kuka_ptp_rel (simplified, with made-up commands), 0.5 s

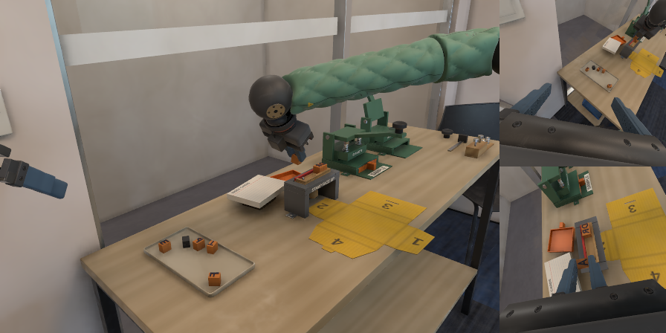R joints 110 36 -107 107 -107 104 142, 802 -197 162, 31 -53 -79, -94 -30 -17, 21. L joints 37 57 4 131 -92 91 6, 614 366 299, 59 -50 -63, -67 -74 -4, 110. Torso joints 503. Camera 99 313 478, 82 -44 -37, -49 -87 -4

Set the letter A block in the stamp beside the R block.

R: PTP_REL {A1 -1.81, A2 2.96, A3 -1.21, A4 0.22, A5 -2.68, A6 -1.53, A7 -0.37}
R: GRIP(0.0)
L: PTP_REL {A1 -0.34, A2 0.01, A3 0.30, A4 -0.06, A5 0.06, A6 -0.06, A7 -0.19}
